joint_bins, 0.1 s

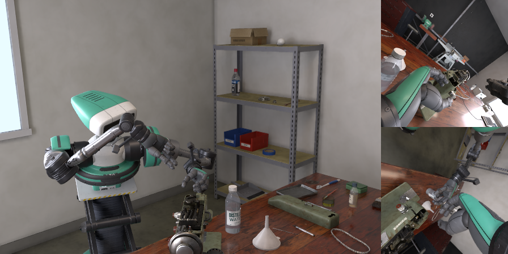R joints 119 3 -54 68 -86 80 75, 616 162 319, 67 50 -55, -74 55 -40, 14, tips 15 32 124, 24 61 125, 6 61 126, -10 40 66, -21 39 60. L joints 6 68 20 137 27 -33 132, 594 239 214, 63 -77 -15, -77 -63 0, 36, tips 15 -22 124, 24 -72 125, 6 -72 125, -10 -40 67, -21 -39 59. Torso joints 57. Camera 1961 -246 794, -92 33 -23, 34 94 -2

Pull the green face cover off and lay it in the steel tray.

133 123 124 124 127 132 143 37 128 128 128 128 128 128 128 128 128 128 128 128 128 128 128 128 128 128 128 128 128 128 96 128 128 128 128 128 128 128 128 128 128 128 128 128 128 128 128
